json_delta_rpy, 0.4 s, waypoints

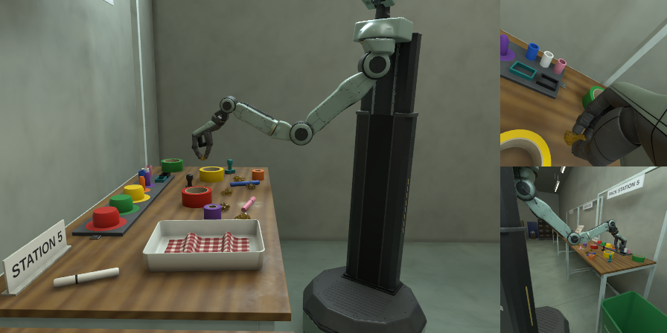R 483 -614 937, 0 1 -100, 38 -93 -1, 8, tips 19 41 149, 31 67 150, 8 69 150, -14 49 76. Base. Camera 1602 581 1246, -76 -62 -22, -63 77 1

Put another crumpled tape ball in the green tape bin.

{"arm": {"position": {"x": -110.3, "y": -38.7, "z": -16.9}, "rotation": {"roll": -0.3, "pitch": 0.0, "yaw": -4.3}, "grip": 0.00, "thumb": {"thumb_x": 0.0, "thumb_y": 2.8, "thumb_z": 0.0}, "index": {"index_x": -0.2, "index_y": -1.2, "index_z": -0.4}, "middle": {"middle_x": -0.1, "middle_y": -2.2, "middle_z": -0.8}, "ring": {"ring_x": 0.0, "ring_y": -0.2, "ring_z": 1.2}}, "base": {"forward": -0.1, "left": 0.0, "turn_left": 0.0}}
